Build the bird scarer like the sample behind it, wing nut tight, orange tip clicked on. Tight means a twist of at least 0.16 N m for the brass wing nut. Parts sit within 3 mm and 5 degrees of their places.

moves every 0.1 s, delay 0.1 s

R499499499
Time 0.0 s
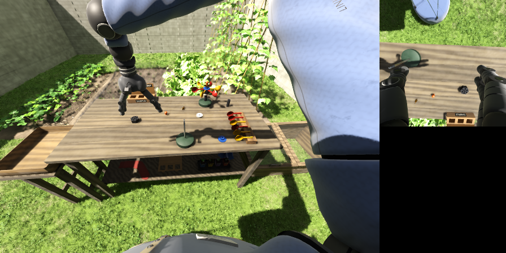C544 R440600377500600500400500494152t500408677i515590678m485590678e544485355

B503501506
B511502521
B520504538
B526506551
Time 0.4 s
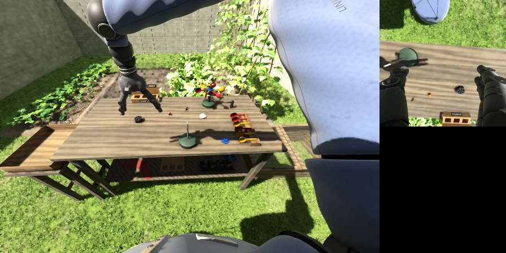C544 R439600377500600500400500494152t500408677i515590678m485590678e546485355

B528506555
B526505550
B519504536
B509502517
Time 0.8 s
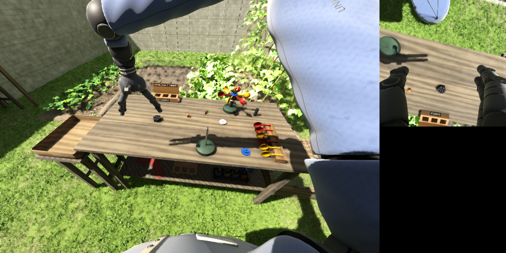C544 R440601376501600499400501494152t500408677i515590678m485590678e546485352

hold
hold
hold
hold
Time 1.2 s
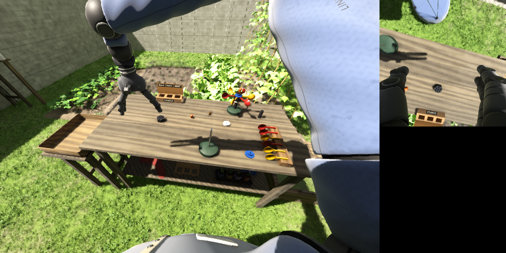C544 R440600376500600500400500494152t500408677i515590678m485590678e544485355

hold
hold
hold
hold
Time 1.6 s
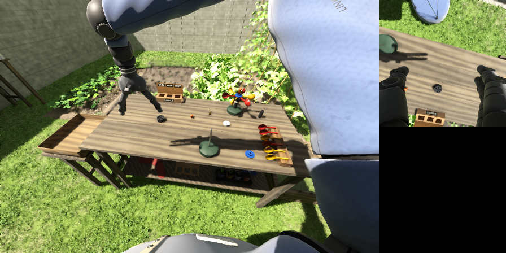C544 R440600376500600499400500494152t500408677i515590678m485590678e544485355

hold
R518502506t500503500i500497500m500497500
R538504514500499500500t500512500i500489500m500489500
R552505519i500488500m500488500e545502504
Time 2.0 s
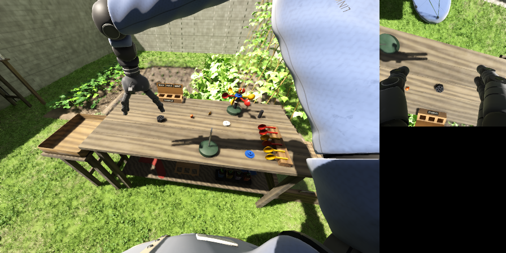C544 R445601379500600500400500494152t500410677i515588678m485588678e547485356

R557505520500499500500t500510499i500489499m500489499e547501501
R557505519t500508499i500490499m500490499e547503500
R556506519t500507500i500489500m500489500e546505499
R555506520500499499500t500506500i500488500m500488500e544505497
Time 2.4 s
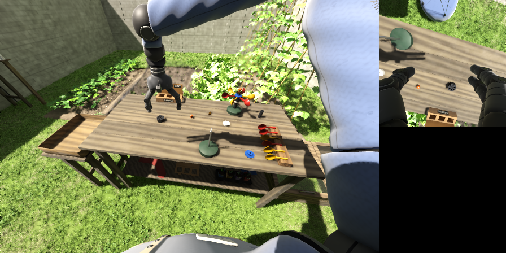C544 R469604388500600499400500493125t500425676i515572678m485572678e567486356

R556506520t500506500i500487500m500487500e543504495
R557505520501499499500t500507500i500488500m500488500e543505494
R557505520t500508500i500488500m500488500e542506493
R557506520500499499500t500509500i500488500m500488500e539506492
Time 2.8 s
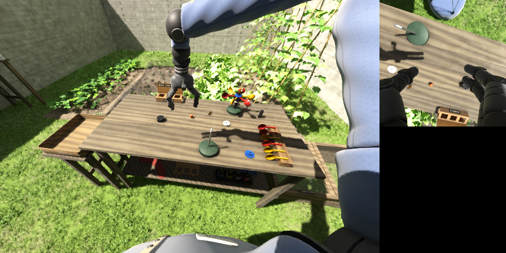C544 R494607397500600500400500491102t500433677i515557678m485557678e587487353

R556505520t500509500i500488500m500488500e537506491
R556505520500499499500t500509500i500488500m500488500e536507491
R556506520t500510500i500488500m500488500e535508491
R556506521501499499500t500509500i500490500m500490500e533508490
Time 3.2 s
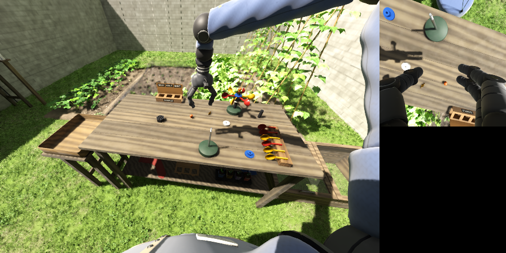C544 R519610406500600499401500490077t500443677i515543678m485543678e605490349

R556505520t500511500i500495500m500495500e531508489
R557505519500499499500t500512500i500497500m500497500e529508489
R557505520t500512500e527509490
R556506520501499499500t500503499i500496499m500496499e524509491
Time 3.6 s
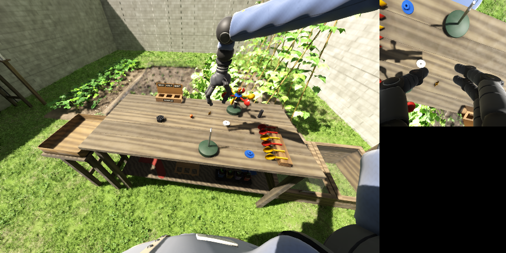C544 R544613416500600499401500488056t500457677i515536678m485536678e618493344

R556506520501499499500t500512497i500488497m500488497e522509492
R556505520501499499500t500504500i500498500m500498500e520509493
R556505520t500514498i500493499m500493499e517509494
R556505520501499499500t500498502i500506502m500506502e520520497
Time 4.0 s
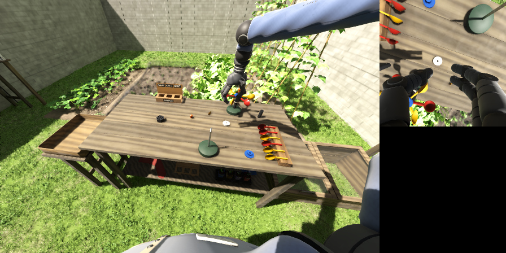C544 R569616425500600499401500487041t500466676i515529677m485529677e629496340

R557505520t500496501e521525498
R557506519500499499500i500506501m500506501e515519499
R556505520e509512499
R555504520501499499500e505511502
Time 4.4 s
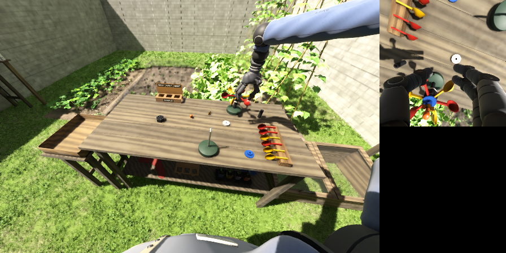C544 R593619435499600499401499485047t500464676i515534678m485534678e637503337

R556505519501499499500e503512504
R556504520501499499500e505521507
R556506520501499499500e503525510
R555511519
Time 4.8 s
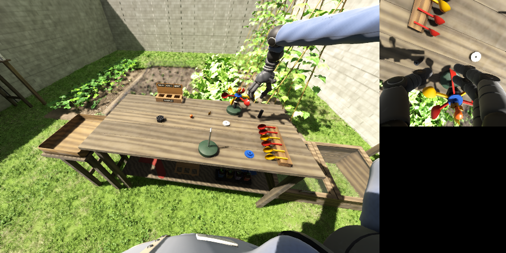C544 R618622444499600500401499484048t500464676i515534678m485534678e640509338

R551517518501499499500
R540531514
R529544510
R520546507e497540516
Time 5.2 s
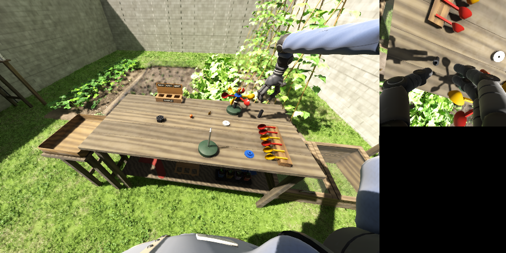C544 R639633452499600499402499482048t500464676i515534678m485534678e639518342

R513538505e499540513
R506522502501499499500e499530509
R501506499e498514505
hold
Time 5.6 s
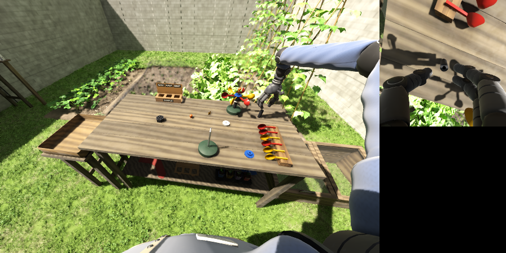C544 R644647454500600500402499482048t500464676i515534678m485534678e640531346

hold
hold
hold
R498499499
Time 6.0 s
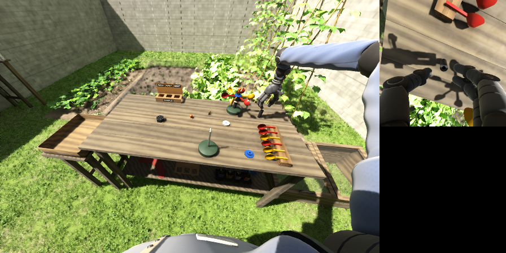C544 R644647454500600500402500482048t500464676i515534678m485534678e640531346

hold
hold
R498497498
hold
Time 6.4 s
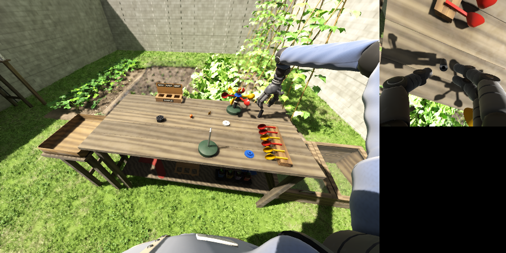C544 R644647454500600500402500482048t500464676i515534678m485534678e640531345

R499498499
R499507500
R498523500
R498529500e495529510
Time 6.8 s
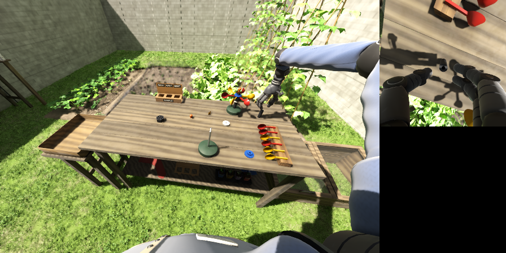C544 R644650454500600500402500482048t500464676i515534678m485534678e640532346

R499524500e497529508
R500513499
R499504498
hold
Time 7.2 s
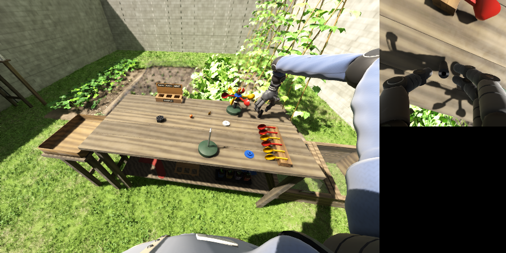C544 R644660454500600500402500482048t500464676i515534678m485534678e640541347

hold
hold
hold
hold
R499497498
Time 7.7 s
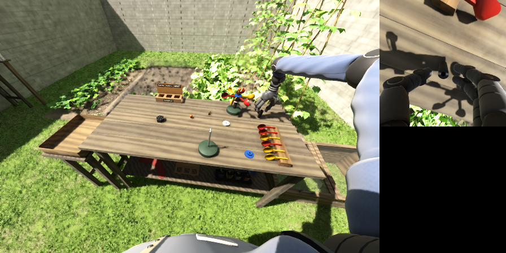C544 R644660454500600500402500482048t500464676i515534678m485534678e641541347

hold
R500497498
hold
R499498498
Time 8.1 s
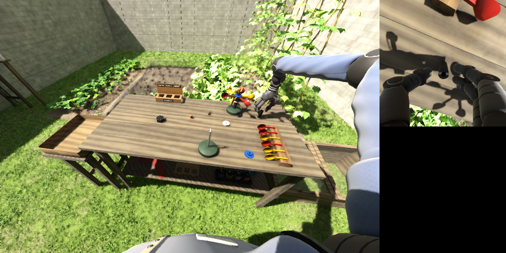C544 R644659454500600500402500482048t500464676i515534678m485534678e641541347

Rt500504500i500496500m500496500
Rt500505500i500495500m500495500
Rt500505500i500495500m500495500
Rt500505500i500495500m500495500
Rt500505500i500495500m500495500
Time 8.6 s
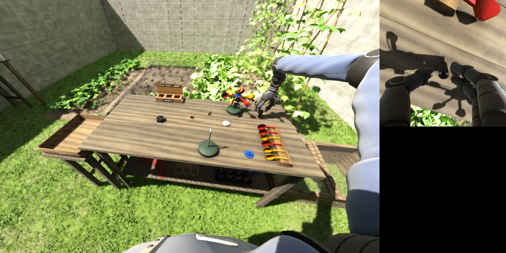C544 R644659454500600500402500482039t500468676i515530678m485530678e641541347

Rt500505500i500495500m500495500
Rt500505500i500495500m500495500
Rt500505500i500495500m500495500
Rt500505500i500495500m500495500
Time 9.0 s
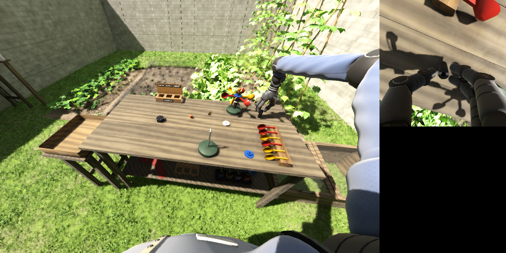C544 R644659454500600500402500482028t500474676i515524678m485525678e641541347

Rt500505500i500495500m500495500
Rt500504500i500495500m500495500
Rt500504500i500495500m500495500
Rt500499500i500495500m500495500
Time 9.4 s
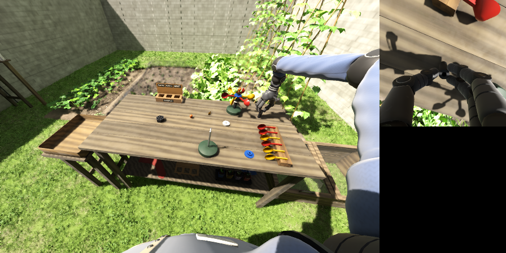C544 R644659454500600500402500482016t500480676i515519678m485519678e641541347

Rt500499500i500498500m500501500
Rt500508497i500496498m500495498
Rt500517494i500492496m500491496
Rt500516494i500491496m500489496
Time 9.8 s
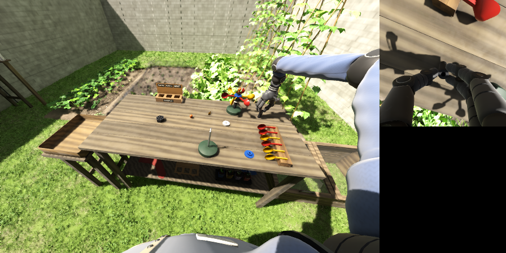C544 R644659454500600500402500482014t500480677i515516678m485517678e641541347

Rt500513495
Ri500490496
hold
hold
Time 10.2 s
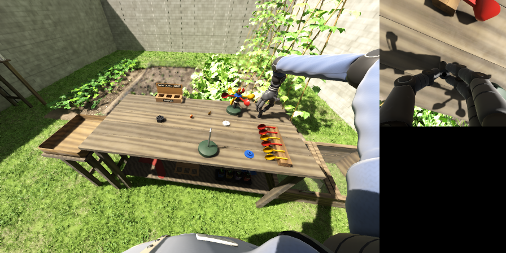C544 R644659454500600500402500482011t500483676i515516678m485517678e641541347

R498490498
R497481497
R492473495
R486466491
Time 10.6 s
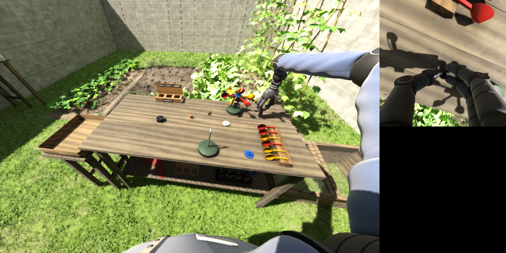C544 R643655453500600500402500482011t500483676i515516678m485517678e642539346

R480455487
R474448483t500513495m500488496e504474490
R468447478t500515494i500488496m500487495e504471488
R463452475499501501500t500517493i500487495m500485494
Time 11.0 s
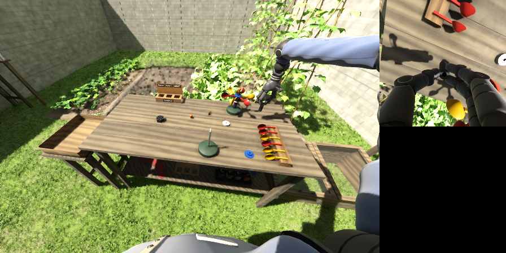C544 R634636448500600501402501482011t500483676i515516678m485517678e646528340

R456463472t500518492i500486495e504479489
R450475469e501477490
R445483466e501482491
R444487464498499501500e502491493
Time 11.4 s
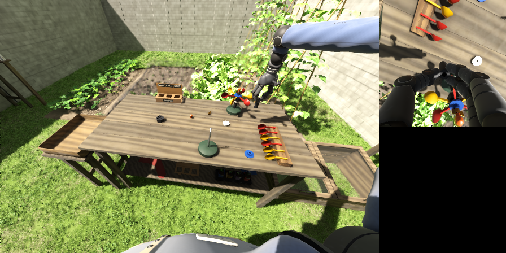C544 R612621434500600501402500482010t500483676i515515678m485517678e650514332

R445488464498499502500e501494496
R445487465499500502500e496483496
R444487464e493481497
R443488464e493487500
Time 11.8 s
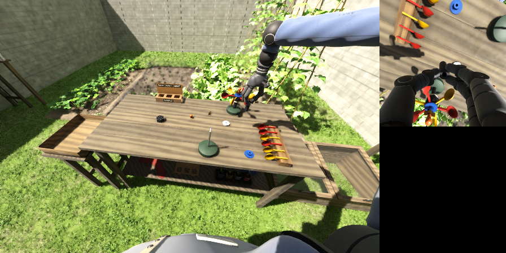C544 R592617421499600501402499482010t500483676i515515678m485517678e650510329

R444489464498500502500e493493503
R444488465e491494505
R444488464e489494507
R444488464e483483506
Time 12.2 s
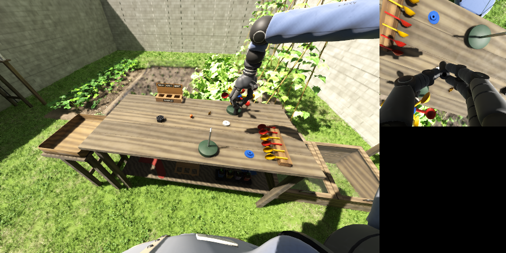C544 R569612405498600500402498482010t500483676i515515678m485517678e647504330

R443488464499500502500e478476505
R443487464e478480506
R444487464e479488510
R446489466e479492512
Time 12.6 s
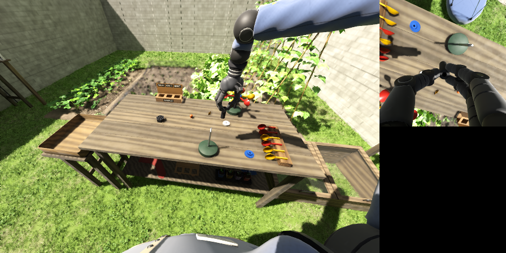C544 R546607390498600500402498482010t500483676i515515678m485517678e638494332

R454496470e481496512
R464502477e485499511
R479502487
R492500495
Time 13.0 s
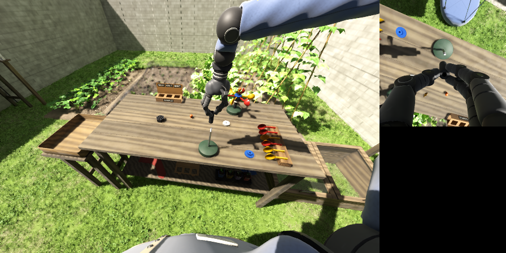C544 R529606379497600500402497482010t500483676i515515678m485517678e629491337

hold
hold
R499499499500500501500
hold
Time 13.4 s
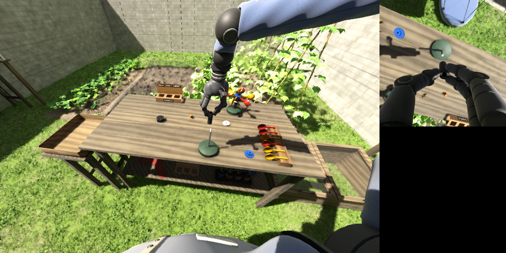C544 R528606379497600500402497482010t500483676i515515678m485517678e628491337

R500499492
R503500479
R505503476501500499500
R503507485
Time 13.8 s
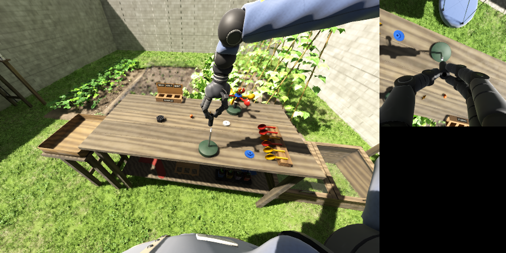C544 R530607374496600500402496482010t500483676i515515678m485517678e630492336

R500511495
R498515499e501508505
R499518499e499509506
R499518499e501511506
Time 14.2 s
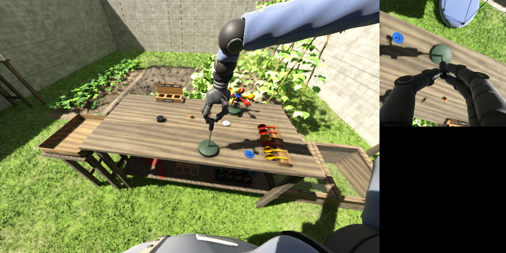C544 R530613372497600500402497482010t500483676i515515678m485517678e631494337

R499524498e502516509
R499536499e501523513
R500545499e499528516
R499549499e498531517
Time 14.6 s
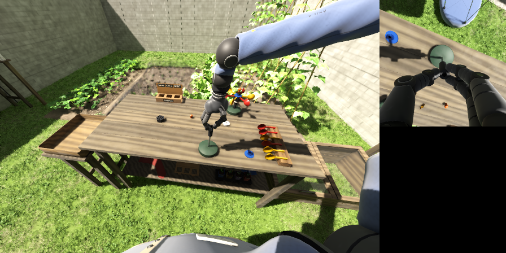C544 R530626372497600500402497482010t500483676i515516678m485517678e630500342

R499547499e500529515
R499542498
R499532498
R499520499
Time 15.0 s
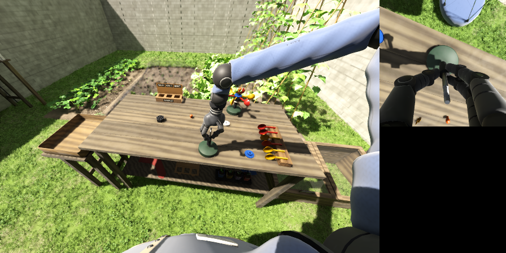C544 R530646371497600500402497482010t500483676i515515678m485517678e628512348

R499510499
hold
hold
hold
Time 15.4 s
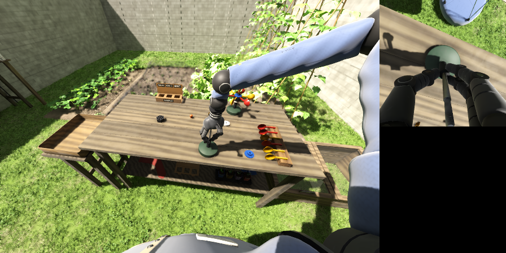C544 R530650372497600500402497482010t500483676i515515678m485516678e628516350

hold
Rt500509497i500493497m500492497
Rt500501500i500499500m500499500
Rt500499500i500501500m500501500
Rt500498500i500503500m500503500
Rt500497500i500504500m500504500
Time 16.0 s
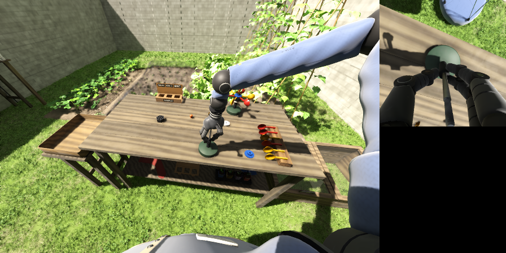C544 R530650372497600500402497482013t500481676i515517678m485518678e628516350

Rt500492500i500509500m500508500
Rt500491500i500509500m500508500
Rt500494500i500506500m500505500
hold
